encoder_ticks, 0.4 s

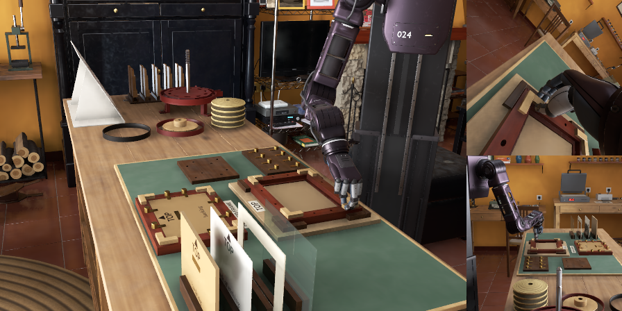R joints 7 16 -11 95 32 -61 -25, 474 -133 57, 5 0 -100, 83 56 4, 9, tips 12 27 105, 20 49 106, 6 49 106, -8 36 47, -18 35 43. Torso joints 852. Base. Camera 1566 -136 568, -91 -23 -35, -25 97 2
2126,2236,1918,3128,2408,1353,1762,9,12,27,105,20,49,106,6,49,106,-8,36,47,-18,35,43,852,0,0,2048

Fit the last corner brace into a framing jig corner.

2126,2235,1918,3127,2408,1354,1762,14,12,24,105,20,52,106,6,52,106,-8,36,46,-18,35,43,852,0,0,2048
